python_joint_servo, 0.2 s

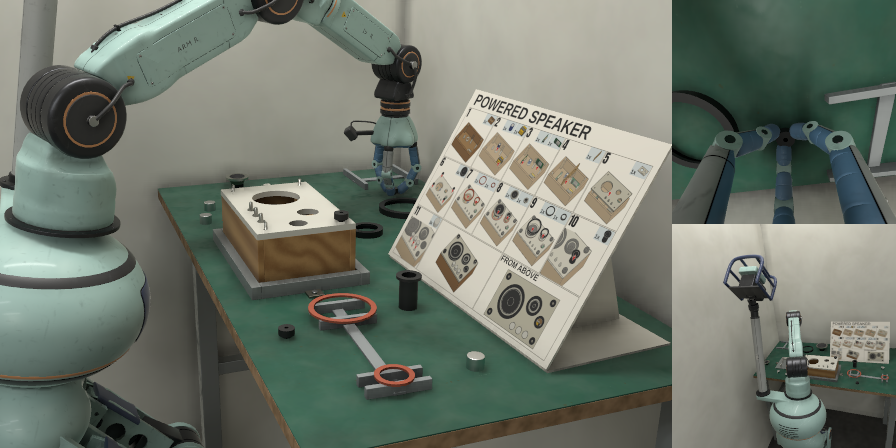R joints -20 49 62 -4 59 -28, 578 226 17, 0 0 -100, 64 77 0, 15, tips 0 -14 146, 14 8 146, -14 8 146. Torso joints 209. Base. Camera -87 -1248 481, 33 89 -32, 94 -34 0
arm.servo_j([-0.358, 0.860, 1.084, -0.071, 1.034, -0.488])
arm.gripper.move(0.015)
arm.move_thumb(0.000, -0.014, 0.146)
arm.move_index(0.014, 0.008, 0.146)
arm.move_middle(-0.014, 0.008, 0.146)
torso.move(0.209)
base.move(0.000, 0.000, 0.000)

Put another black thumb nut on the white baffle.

arm.servo_j([-0.358, 0.832, 1.086, -0.070, 1.059, -0.520])
arm.gripper.move(0.001)
arm.move_thumb(0.000, -0.003, 0.140)
arm.move_index(-0.001, 0.000, 0.138)
arm.move_middle(0.000, 0.000, 0.137)
